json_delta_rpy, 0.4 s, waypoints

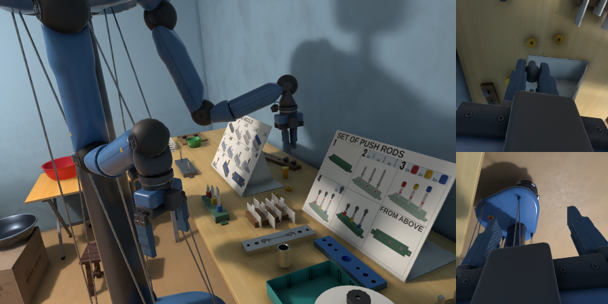R 341 -340 197, 0 0 -100, -22 -98 0, 94. L 493 306 198, 0 1 -100, -82 -58 -1, 19. Base. Camera 709 -857 573, -35 88 -31, 94 34 -10

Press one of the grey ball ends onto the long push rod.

{"right": {"position": {"x": -0.4, "y": -0.1, "z": 0.1}}, "left": {"position": {"x": -97.2, "y": -114.6, "z": -0.1}, "rotation": {"roll": -0.2, "pitch": 0.3, "yaw": 2.1}, "grip": 0.11}, "base": {"forward": 0.0, "left": 0.2, "turn_left": 0.0}}
